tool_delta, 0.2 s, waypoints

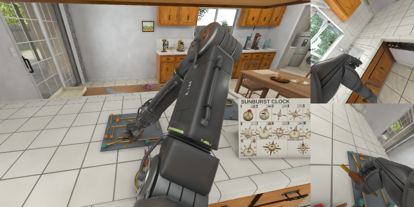R -102 456 462, 1 100 2, -82 0 57, 18, tips 13 23 104, 21 53 106, 6 53 105, -8 34 49, -17 32 46. L -484 182 -350, 0 100 0, 98 0 -22, 81, tips 13 10 103, 18 -89 104, 3 -90 105, -11 -90 102, -24 -88 86. Base. Head -77 30. Camera 572, 0 50 87, 100 0 0

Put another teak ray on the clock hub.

R526492499499500463485t502518494i498490497m499492497r500500500l500501500 L500500500 B500500500 E501500
